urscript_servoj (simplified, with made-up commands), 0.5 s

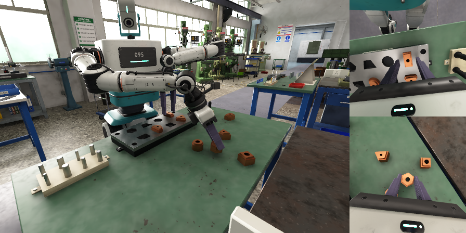R joints 78 7 -80 54 84 -63 -18, 632 54 871, 21 42 -88, 89 -46 0, 43. L joints 98 30 -101 136 -90 80 115, 268 88 891, 0 -1 -100, -17 98 -1, 58. Torso joints 341. Base. Camera 966 -387 1184, -75 55 -36, 60 80 -2
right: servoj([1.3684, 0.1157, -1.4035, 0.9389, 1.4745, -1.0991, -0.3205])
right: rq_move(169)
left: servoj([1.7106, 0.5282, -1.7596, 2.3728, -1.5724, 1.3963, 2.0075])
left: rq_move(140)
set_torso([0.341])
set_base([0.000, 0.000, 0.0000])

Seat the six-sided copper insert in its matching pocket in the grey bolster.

right: servoj([1.4058, 0.5198, -1.3768, 1.5781, 1.5691, -1.2103, -0.2936])
right: rq_move(190)
left: servoj([1.7361, 0.5520, -1.7635, 2.1408, -1.6112, 1.4087, 1.6431])
set_torso([0.340])
set_base([0.000, 0.000, -0.0001])
